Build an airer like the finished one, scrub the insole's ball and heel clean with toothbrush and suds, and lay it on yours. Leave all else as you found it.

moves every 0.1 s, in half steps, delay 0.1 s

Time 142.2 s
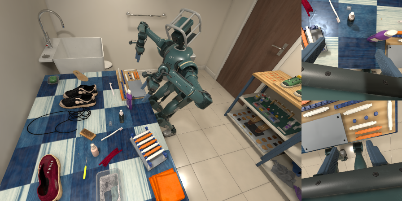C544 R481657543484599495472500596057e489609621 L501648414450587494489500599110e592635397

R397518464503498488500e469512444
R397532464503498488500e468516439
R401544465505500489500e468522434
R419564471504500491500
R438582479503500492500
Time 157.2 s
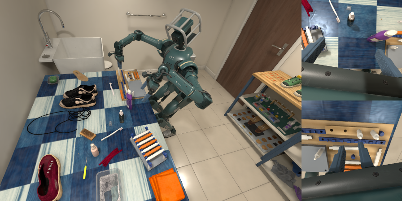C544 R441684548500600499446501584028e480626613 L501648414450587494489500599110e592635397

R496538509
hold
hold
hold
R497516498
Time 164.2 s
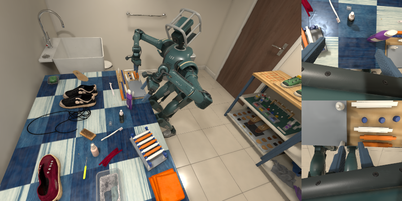C544 R479684539500600500447500585028e481624615 L501648414450587494489500599110e592635397

R396498554e514506530
R397500553e509510520
R397500553e506508513
R399500554e501506503
R399502554
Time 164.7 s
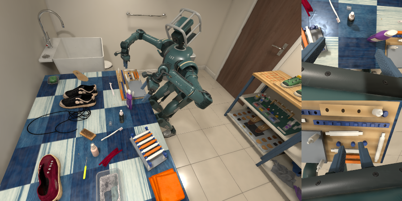C544 R452684553501600500447501585028e484626622 L501649414450587494489500599110e592635397

R418524542
R449554527
R478556512
R493530503
hold
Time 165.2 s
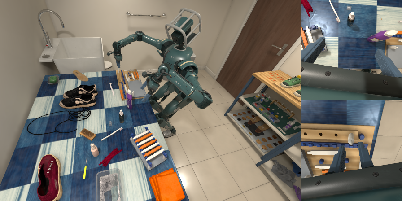C544 R435692562501600500447500585028e482631621 L501648414450587494489500599110e592635397

hold
R500502500
R501516498
R502532497
R500540496
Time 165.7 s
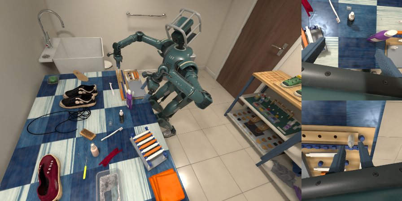C544 R435694562500600500447500585028e482631621 L501648414450587494489500599110e592635397

R501540498
R500540500
R500538500
R500524500
R500508500
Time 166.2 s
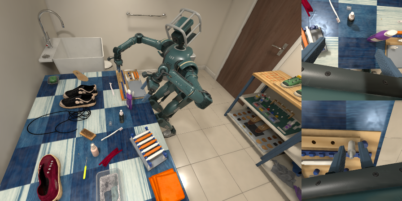C544 R435704561500600500447500585028e482636620 L501648414450587494489500599110e592635397

hold
R500498500499500502482
hold
hold
hold
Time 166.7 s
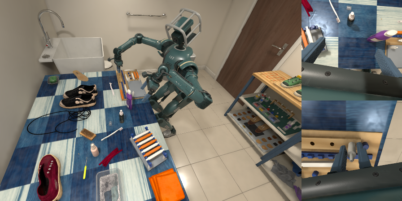C544 R435705561500600499447500584018e482636620 L501648414450587494489500599110e592635397

hold
hold
R500494500500500500494
R502466497500500500504
R505434492e503466502
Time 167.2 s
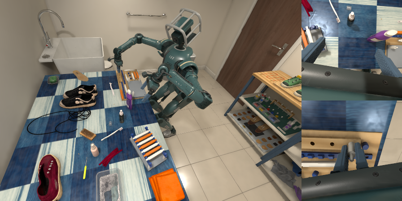C544 R435705561500600499447500585015e482636620 L501648414450587494489500599110e592635397

R520422477
R535432463
R551450443501500498500
R563468429
R571482420
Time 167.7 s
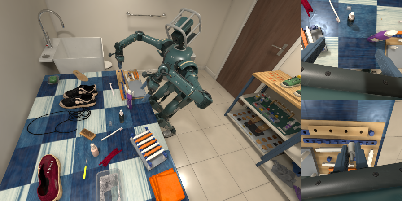C544 R442689554499600500447500585015e482628619 L501648414450587494489500599110e592635397

R574492419
R574496419
R574498419e484486444
R574496419e485482438
R572496418
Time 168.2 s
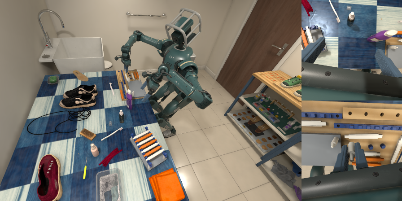C544 R461686533500600500447499585015e478626607 L501648414450587494489500599110e592635397

R574496419
R573498421
R573496421
R572496418
R572496418
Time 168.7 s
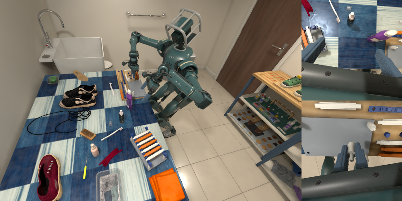C544 R480685513500600500447499585015e475623588 L501648414450587494489500599110e592635397

R574498419e511488409
R573500421
R570506421
R564522430
R556540439
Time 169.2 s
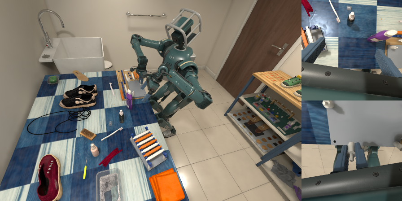C544 R499685492500600501447499585015e478621564 L501648414450587494489500599110e592635397

R540562457
R522572474
R509550489
hold
hold
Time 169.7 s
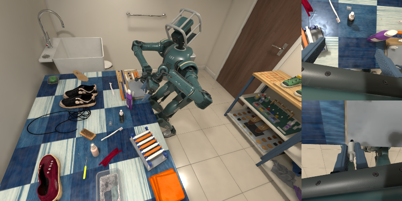C544 R508699482500600500447500585015e481629551 L501649414450587494489500599110e592635397

hold
hold
R499504502
R499510502
R501514503
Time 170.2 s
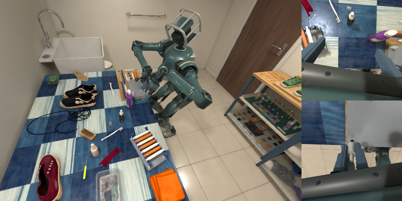C544 R508699482500600500447500585015e481629551 L501648414450587494489500599110e592635397

R501512503
R502512501
R500512500
R500512500
R500510500
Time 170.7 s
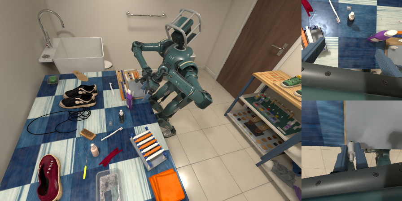C544 R508702482500600500447500585015e481631551 L501648414450587494489500599110e592635397

R500512500
R500512500
hold
hold
R500500500
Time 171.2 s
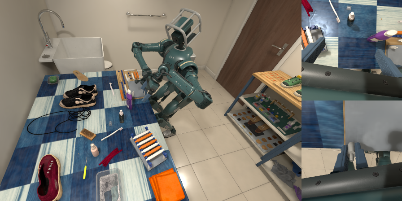C544 R508704482500600500447500585015e481632551 L501648414450587494489500599110e592635397

hold
hold
hold
R500500500500500500510
R500500500500500500509
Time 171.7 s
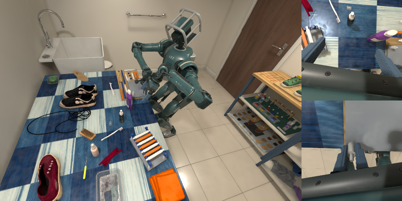C544 R508704482500600500447500585015e481632551 L501648414450587494489500599110e592635397

hold
hold
R500488500
R500456500
R499426502
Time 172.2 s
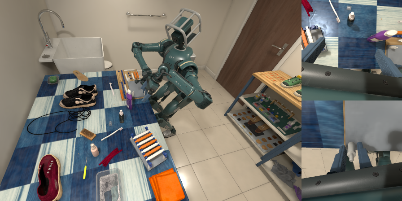C544 R508704482500600500447500585024e481631551 L501648414450587494489500599110e592635397

R496412502
R487424513500510500494
R466456538500532500500
R445484562500552500500
R431500577501562498500
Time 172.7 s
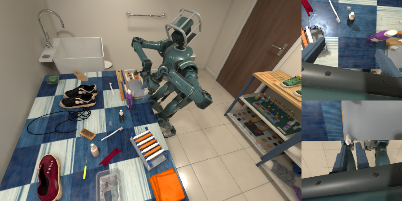C544 R505686486499600500455500589018e480622557 L501648414450587494489500599110e592635397

R428506582501564498500
R427508584501564498500
R428508582500564500500e492494590
R428508582502564501500e498494584
R428510582502564501500e502498585
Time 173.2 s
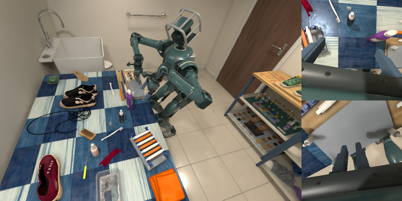C544 R486687506500600500510500599018e475621581 L501648414450587494489500599110e592635397

R425514583500564500500e505508584
R428516582500564500500e510506578
R428518582501564498500
R428516582503564499500
R428518582502564501500
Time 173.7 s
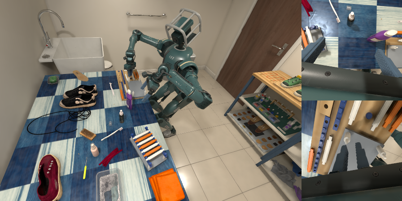C544 R467691528500600500563500577018e477622602 L501648414450587494489500599110e592635397

R430520579502562501500
R436520573500562500500
R448530559500552500500
R466552538500530500500
R484562518
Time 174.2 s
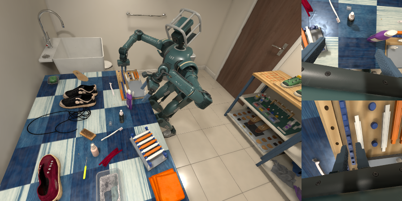C544 R450696547500600500595500533018e480627615 L501648414450587494489500599110e592635397

R496540507
hold
hold
hold
R499514497e497498493
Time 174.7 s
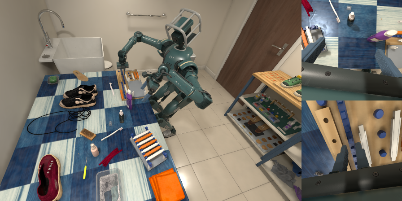C544 R448704549500600500596500529018e480631616 L501648414450587494489500599110e592635397

R500526496
R502532497
R503530499
R500520500
R500510500
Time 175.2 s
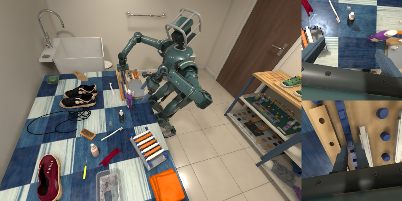C544 R448710549500600500596500529018e479632614 L501648414450587494489500599110e592635397

hold
R500500500
R500500500500500500482
hold
hold
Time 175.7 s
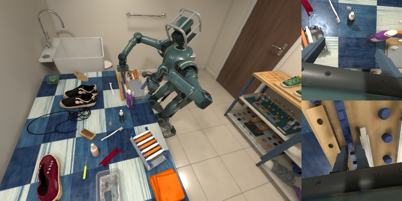C544 R448711549500600500596500529014e479633614 L501648414450587494489500599110e592635397

hold
R500494500
R500466500
R500434496
R509422479
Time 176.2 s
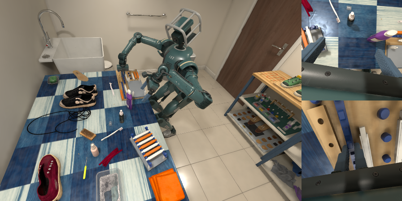C544 R448709549500600500596500529013e479632614 L501648414450587494489500599110e592635397

R520430461
R531446437
R542462420500498500500e485474443
R546476411e483478430
R547482409
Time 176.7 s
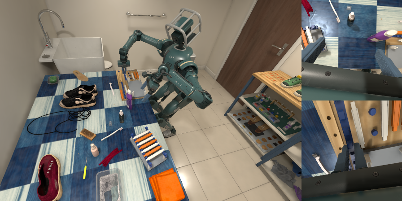C544 R455693537500600500596500529013e478624608 L501648414450587494489500599110e592635397

R545484408
R547486409
R547488409
R547492409
R543502416
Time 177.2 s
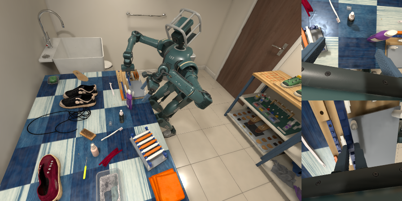C544 R467689513500600500596500529013e475621587 L501648414450587494489500599110e592635397

R536514430
R522512459
hold
R500500500
hold
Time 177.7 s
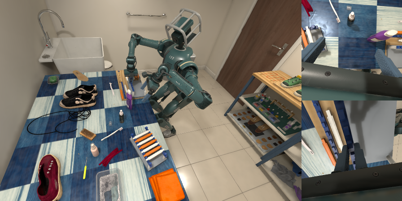C544 R474690499500600500596500529013e475622574 L501648414450587494489500599110e592635397

R500502500
R499508502e501496498
R500514504
R501520503
R501526503502500501500
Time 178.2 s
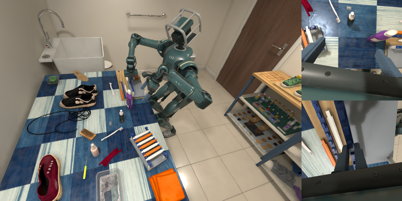C544 R474692499500600500596500530013e475622574 L501648414450587494489500599110e592635397

R500528500
R500526500
R500516500
R500506500
hold
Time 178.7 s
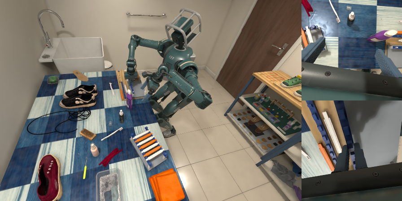C544 R474698499499600500596501530013e475625573 L501648414450587494489500599110e592635397

hold
R500500500
hold
hold
hold
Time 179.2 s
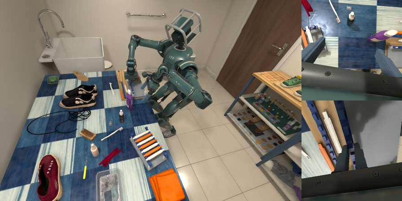C544 R474698499499600500596500530013e475625573 L501649414450587494489500599110e592635397

R500500500500500500510
R500500500500500500509
hold
hold
R500490500
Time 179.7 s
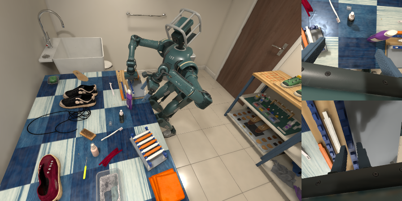C544 R474698499499600500596500530022e475625573 L501648414450587494489500599110e592635397

R499464502
R487448501
R458462502
R433492500
R421524501
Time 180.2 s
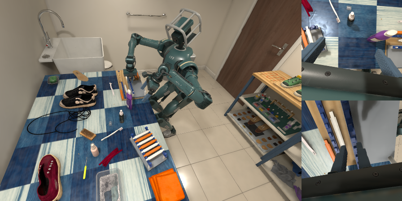C544 R471690499499600500595501530022e475622574 L501648414450587494489500599110e592635397

R431546501500502500500
R454562501
R478558500500500500500
R493534500
hold
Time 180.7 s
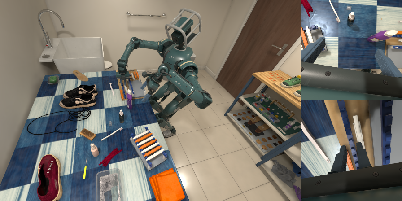C544 R457701499500600500596500529022e475630571 L501648414450587494489500599110e592635397

R500500500
hold
R500506500
R501518498
R502530497
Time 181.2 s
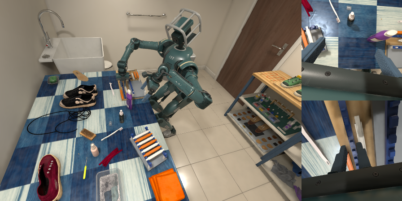C544 R456702499500600500596500529022e474631571 L501648414450587494489500599110e592635397

R502532497
R500526500
R500514500
hold
hold
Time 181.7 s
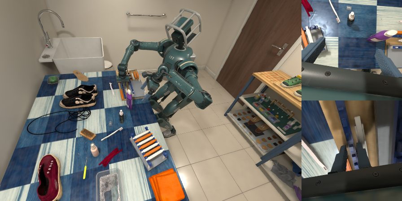C544 R456709499500600500596500529022e474635570 L501648414450587494489500599110e592635397

R500500500500500500478
hold
hold
hold
hold
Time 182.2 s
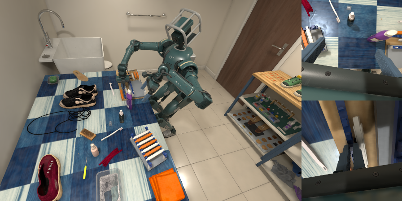C544 R457709499500600500596500529007e474635570 L501648414450587494489500599110e592635397

hold
R500486500
R500454500
R504422500
R517412504
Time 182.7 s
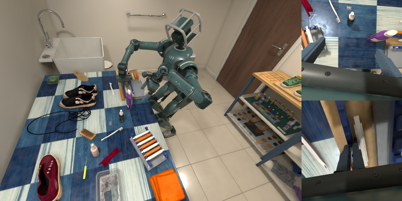C544 R457705499500600500596500529007e474633570 L501649414450587494489500599110e592635397

R537424509e505446522
R569444518
R594464525
R604474527
R605478525
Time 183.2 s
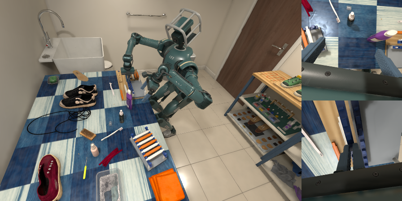C544 R470688502499600500596501529007e475621577 L501648414450587494489500599110e592635397

R607482526499498497500
R602492526
R586512522
R562524514
R532518506
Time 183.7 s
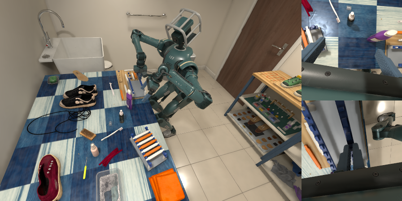C544 R495686509500600500595500530007e476616581 L501648414450587494489500599110e592635397

R511506502
Re503492499
hold
hold
R496506502
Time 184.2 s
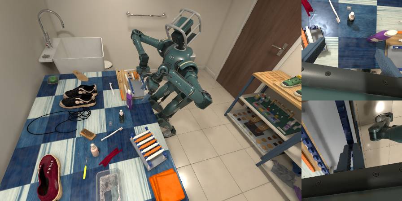C544 R499688510500600500595500530007e477615581 L501648414450587494489500599110e592635397

R492510505
R495512504
R499512502
R500518500
R500524500
